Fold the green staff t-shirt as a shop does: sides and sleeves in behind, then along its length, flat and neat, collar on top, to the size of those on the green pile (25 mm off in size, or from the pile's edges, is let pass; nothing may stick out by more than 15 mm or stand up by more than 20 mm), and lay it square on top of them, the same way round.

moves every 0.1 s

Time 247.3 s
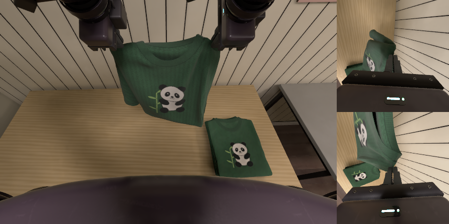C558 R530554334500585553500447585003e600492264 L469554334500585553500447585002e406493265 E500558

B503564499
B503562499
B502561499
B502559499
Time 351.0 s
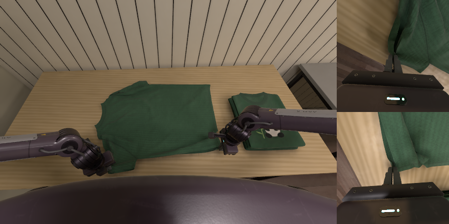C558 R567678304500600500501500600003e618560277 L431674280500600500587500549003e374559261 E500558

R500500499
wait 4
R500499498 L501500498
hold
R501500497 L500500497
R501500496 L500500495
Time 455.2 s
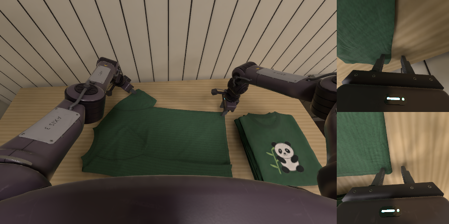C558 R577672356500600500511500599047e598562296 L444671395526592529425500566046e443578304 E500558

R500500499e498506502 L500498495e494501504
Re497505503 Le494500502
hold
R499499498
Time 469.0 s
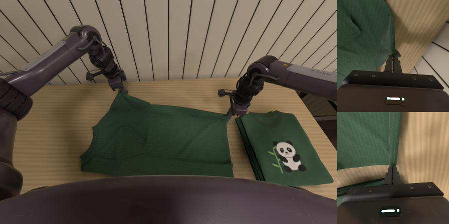C558 R576653338499600500512500599002e614553283 L444637365510599509475494597002e402566296 E500558

R499493490 L498484480497512505500e495472502
R499493489 L498483479497512504500e496470503
R499493489 L497484479497511504500e496473500
R499493489 L497485479497511504500e498475501
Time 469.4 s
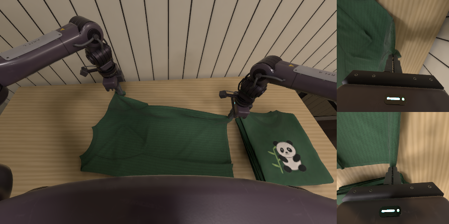C558 R576650334499600500512500599002e617552280 L443631356504600504493497600002e398553295 E500558

R499493489 L497487479497512504500e498478500
R498495489 L498489479498512503500e496483497
R498496489 L498492479498512502500e494485495
R499498488 L497496478499512501500e494487494
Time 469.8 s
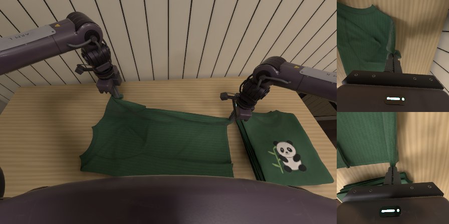C558 R575648330499600500512500599002e619551277 L442626348500600500511500599002e396545293 E500558

R499500489 L498501479499512501500e494488494
R498502489 L498505478499512500500e494494494
R498503488 L498510478500512500500e491503492
R498504488 L497514478500512500500e489508491
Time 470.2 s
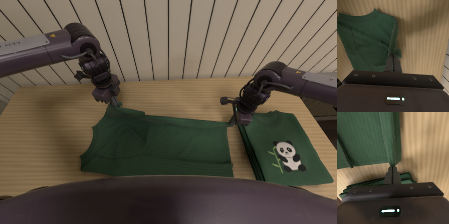C558 R575650325499600500512500599002e620552275 L442630339500600500529500596002e391542289 E500558

R499505488 L496517477500513500500
R499505489 L497518477500513500500
R498506489 L497518477500512500500
R498506489 L497518478500511500500
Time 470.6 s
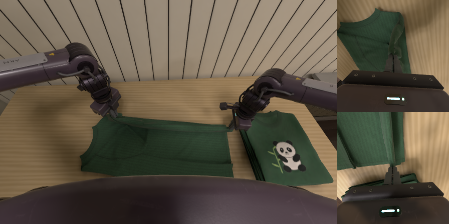C558 R574653321499600500512500599002e621553273 L440638329499600500547500588002e387546285 E500558

R499506488 L497517480500511500500
R499505489 L497516480500511499500
R498505489 L498515480500510499500
R498505489 L498514480500510500500
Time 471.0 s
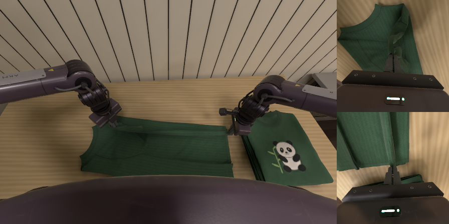C558 R574655316499600500512500599002e622554271 L439645321500600500560500580002e384549281 E500558

R499506489 L497514479500511500500
R499506488 L497514479500511500500
R499506487 L497515479500511500500
R499506488 L497515480500511500500
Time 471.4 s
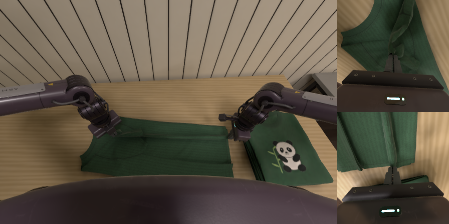C558 R573658311499600500512500599002e623555269 L438652312500600500573500568002e381552277 E500558

R498506488 L498514480500511500500
R499506489 L498513481500510500500e498503496
R499505490 L498512482500509500500e499502497
R499504490 L498510485500508500500e497502496
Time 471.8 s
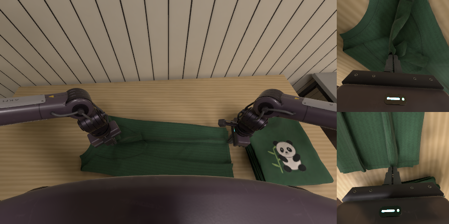C558 R573661307499600500512500599002e624556267 L437658304500600500583500556002e379553275 E500558

R499504491 L498509487500507500500e497503496
R499503494 L498507488500505500500e498502497
R499502495 L499505492500504500500
L500503496
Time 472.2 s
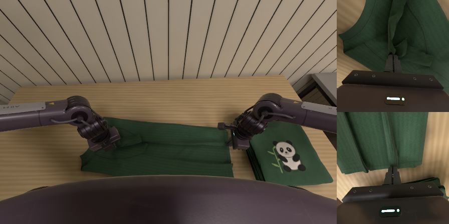C558 R572662305499600500512500599002e625556266 L437661300500600500587500550002e379554273 E500558

R500501498
hold
hold
R500499499
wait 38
R500499498
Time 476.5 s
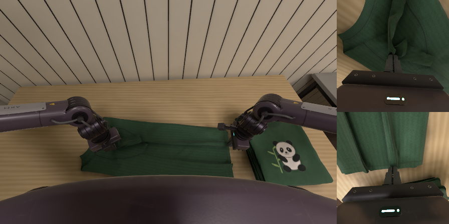C558 R572663304499600500512500599002e624556266 L437661300500600500586500550002e379555273 E500558

L499500498
R500499496 L499501497501501500500
R500499495 L500501497
R500500494501500499500 L500501497500501500500
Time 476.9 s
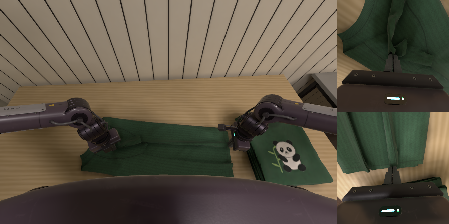C558 R572662303500600500512500599002e625556265 L437662300500600500587500549002e378555273 E500558

R500500494 L500502496
R500499494 L500503496
R500499495 L499502496500501500500
R500501494 L499502496
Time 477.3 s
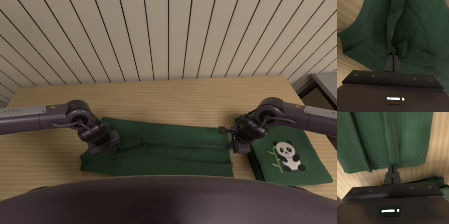C558 R572663301500600500512500599002e625556264 L436663298500600500588500548002e378555272 E500558

R499502494 L499503496500501500500
R499503494 L499503496
R499504494 L499502497
R499505494 L500501497500501500500
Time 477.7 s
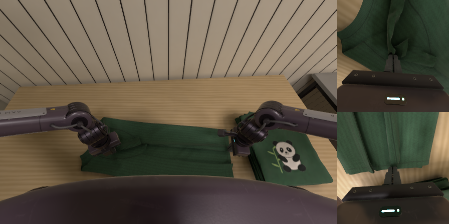C558 R572664299500600500512500599002e626557263 L436664297500600500588500548002e378556272 E500558

R499505494 L500501497
R499503495 L500501497
R499502497
hold
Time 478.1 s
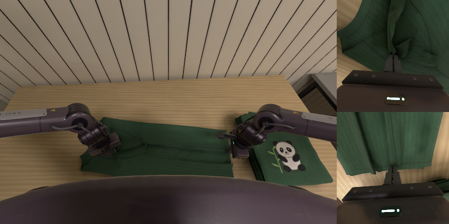C558 R572666297500600500512500599002e626558263 L436665296500600500588500547002e378556272 E500558

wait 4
L500500500
R501500499
hold
hold
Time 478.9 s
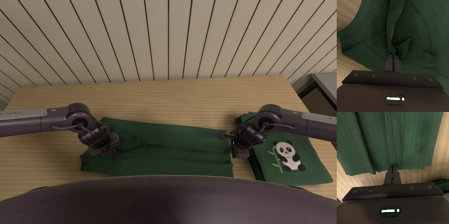C558 R572666297500600500512500599002e626558263 L436665297500600500588500547002e378556272 E500558

hold
L499499498501501500500
L498498498
L498497498500501500500
L497497497500502500500
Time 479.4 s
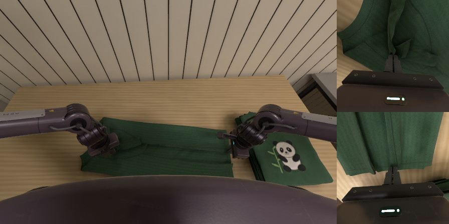C558 R572666297500600500512500599002e626558263 L436664296500600500589500546002e378556271 E500558

L497497496500502499500
L496498496500502499500
L496499496500502500500
L496501496500502500500
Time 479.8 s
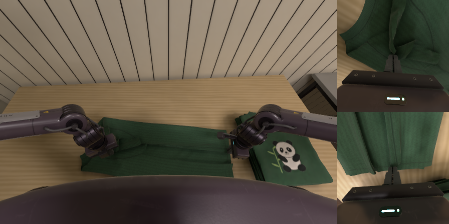C558 R572666297500600500512500599002e626558263 L434664295501600500590499543002e376555268 E500558

L495502495500502500500
L495502495
L496502496500501500500
L497502498
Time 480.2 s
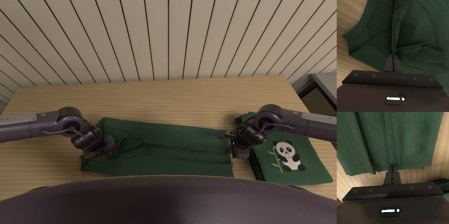C558 R572666297500600500512500599002e626558263 L432665293501600500591499541002e375555266 E500558

hold
hold
R500499499 L500499499
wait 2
R500500499500500500510 L500500499500501500509
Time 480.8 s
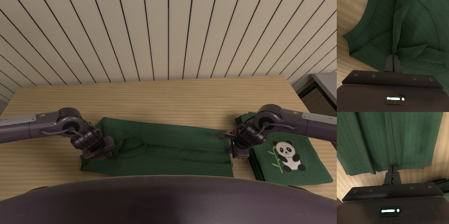C558 R572666297500600500512500599002e626558263 L432665293501600500591499541002e375555266 E500558

R500500498500500500515 L499500499500501500515
R500500497 L498500498
R500499496500500500521 L498500497501500501521
R499499495 L497499497
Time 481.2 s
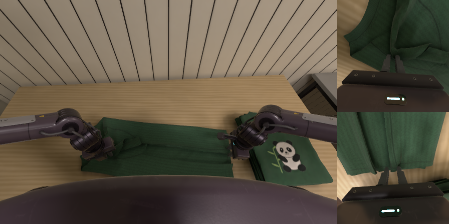C558 R572666296500600500512500599023e626558263 L431665293500600501591500540020e375555265 E500558

R499500495500500500507 L497499497500500500516
R499500495 L497500497
R500500495500500500506 L496500496500500500507
R500500494 L496500496
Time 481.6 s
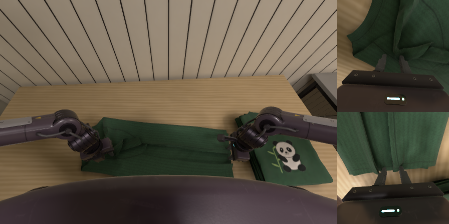C558 R572666294500600500512500599036e626558262 L429665292500600501591500541036e374555263 E500558

R499500494500500500503 L496500496
R499499494 L496499496
R499499494 L495499496500500500505
R500499493 L494499496
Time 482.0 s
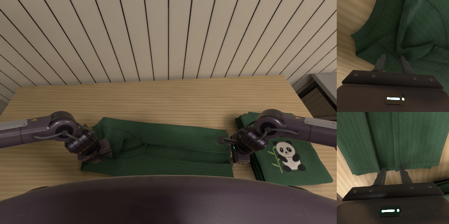C558 R571666292500600500512500599039e627558261 L427665291500600501591500540041e373555260 E500558

R500498493500500500505 L494499495
R499498493 L495499495
R499498493 L495499496500500500505
R499498494 L495498496
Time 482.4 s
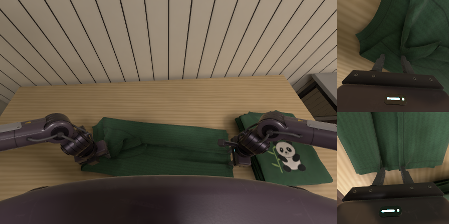C558 R571665289500600500512500599044e627557259 L425665289500600500591500540046e372554257 E500558

R500497494 L496498497
R500495494 L498496498
R499493494500501500503 L499494498500501500500
R499491495 L499491498
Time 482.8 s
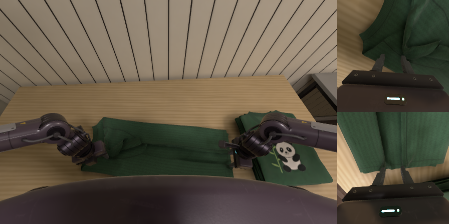C558 R571663287500600500513500599044e628557257 L424663288500600500592500540046e371554254 E500558

R500488495500501500500 L498488498500501500500
R500485495500502500500 L498486498500502501500
R499484494500502500500 L499484499
R500483495500502500500 L500483499500502500500
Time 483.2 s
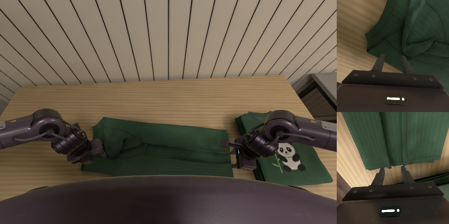C558 R570657285500600500515500599047e629555254 L424657288499600500593500538046e370553251 E500558

R500482496500503500500 L499483498
R500483495500503500500 L499483499500502500500
R500484496500502500500 L499484498
R500486496500502500500 L499486499500501500500
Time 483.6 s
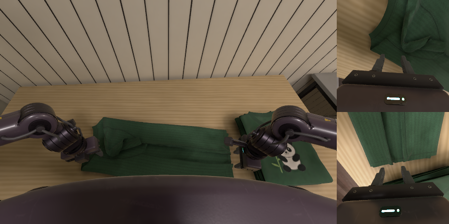C558 R570649284500600500519500598047e630553250 L423649288500600501594500535046e369551247 E500558

R500488497 L500488499500501500500
R500491498500501500500 L500491499500501500500
R499494498 L500495499
L500497499
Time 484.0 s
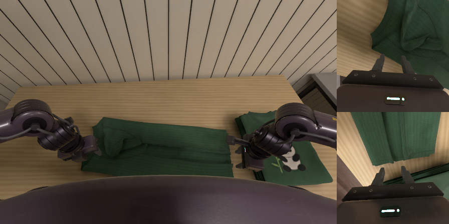C558 R570646283500600500520500598047e630552249 L423646288500600500594500534046e369551245 E500558

hold
hold
hold
L501500500
L503501501500498500500
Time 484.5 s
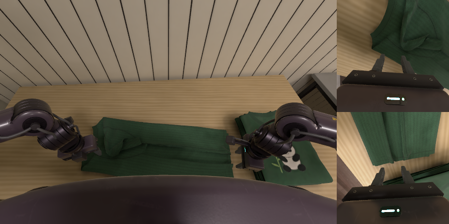C558 R570646283500600500520500598047e630552249 L423646288500600500594500535046e369551246 E500558

L504501502500495500500
L505501503500493500497
L508501505500492500500
L509502507500490500500
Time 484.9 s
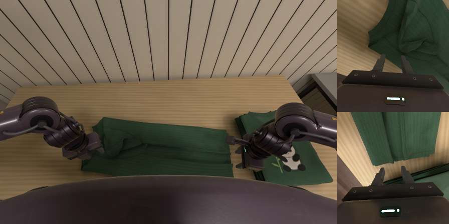C558 R570646283500600500520500598047e630552249 L426647290500600500589500545043e370551250 E500558

L510503508500488500500
L512503508501487500500e505497523
L513503508501485500500
L513502510500484500500
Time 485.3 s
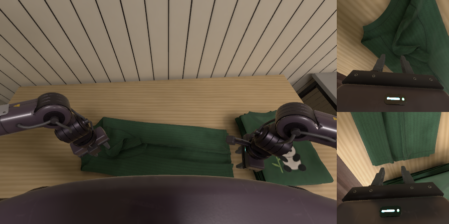C558 R570646283500600500520500598047e630552249 L431648294500600500577500563043e372550259 E500558

L515503510500483500500
L516504511500482500500
L516505511500482500500
L516504511500481500497
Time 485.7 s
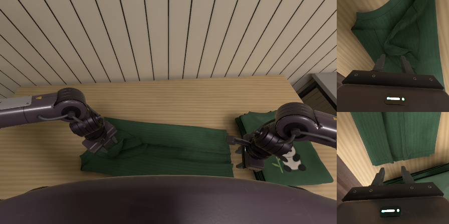C558 R570646283500600500520500598047e630552249 L438650299499600500557500582043e377551270 E500558

L516504512500481500500
L516504512500481499500
L516504512501481499500
R500499499 L516504511501481500500
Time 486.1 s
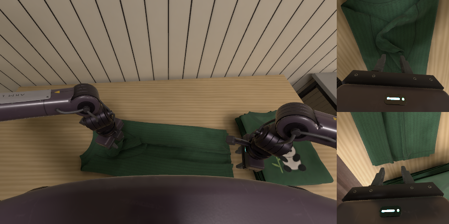C558 R570646283500600500520500598047e630552249 L446652305500600500531500595040e382553279 E500558

L516504511500481500500
L516504511500482500500
L514503511500483500500e516502517
L513503510500483500497
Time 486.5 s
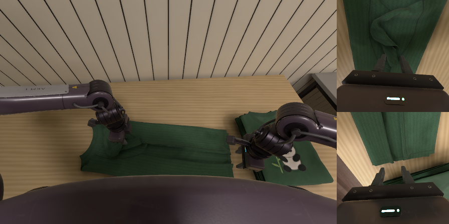C558 R570646283500600500520500598047e630552248 L452654310500600500504500600040e389555287 E500558

L513503509500484500500
L512503508500486500500
L510503508501488500500
L508502507501489500500
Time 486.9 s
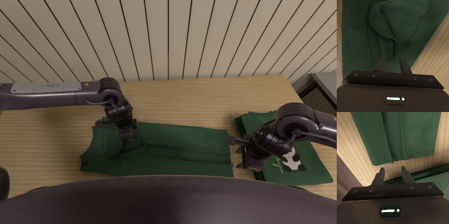C558 R570646283500600500520500598047e630552248 L458656314499600500483500599037e394557292 E500558

L507501505500491499500
L506501504500493499500
L504501502500495500500
L502500501500497500500
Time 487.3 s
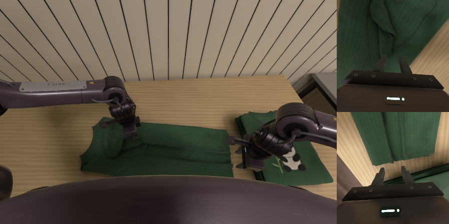C558 R570646283500600500520500598047e630552248 L460656316500600500473500596037e396558294 E500558

hold
hold
L499500499
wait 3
L498499498500498500500
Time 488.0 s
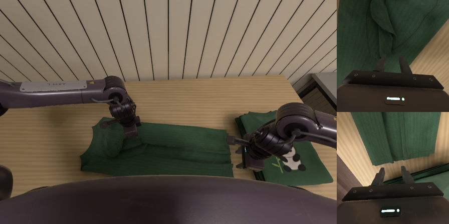C558 R570646283500600500520500598047e630552248 L460656316500600500473500596037e396558294 E500558

L496500498500495500500
L494500497500492500500
L491500496501488500500
L489500495501485500500
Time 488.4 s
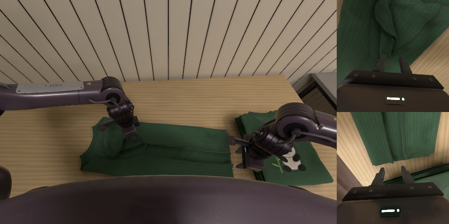C558 R570646283500600500520500598047e630552248 L458657315500600500461500592037e394559292 E500558

L487501495500484500500
L486501494500483500500
L486501494500481500500e491499491
L486502494500481500500e491498491
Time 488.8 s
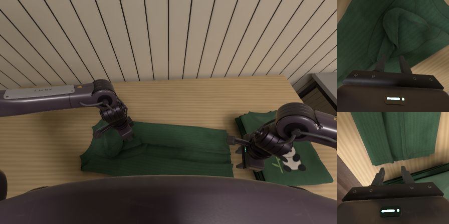C558 R570646283500600500520500598047e630552248 L452657313500600500438500579037e390559287 E500558

L486502495500482500500
L487501495500485500500
L489501495500487500500
L492502496500490500500
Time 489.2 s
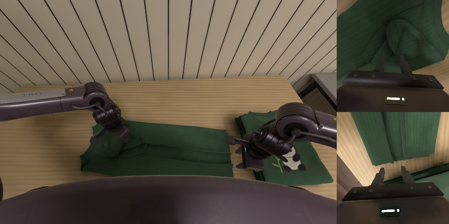C558 R570646283500600500520500598047e630552248 L447658311500600500421500561037e386559283 E500558

L494503497500493500500
L496503498500496500500
L497504498500497500500
L497506498
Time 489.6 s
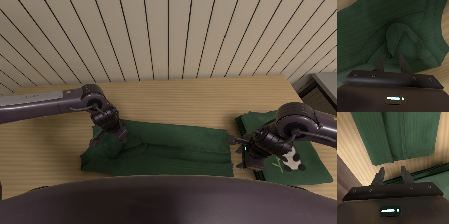C558 R570646283500600500520500598047e630552248 L445660311500600500416500555037e385560281 E500558

L497507498500499500500
L498508499
L498508499500499500500
L499507499
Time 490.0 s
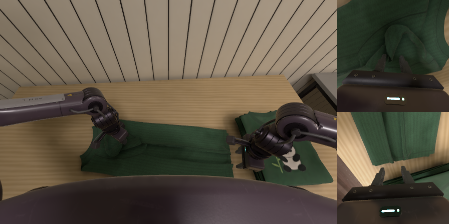C558 R570646283500600500520500598047e630552248 L444663310500600500415500553037e385561281 E500558

L499506498
L499505498
L499503499
hold
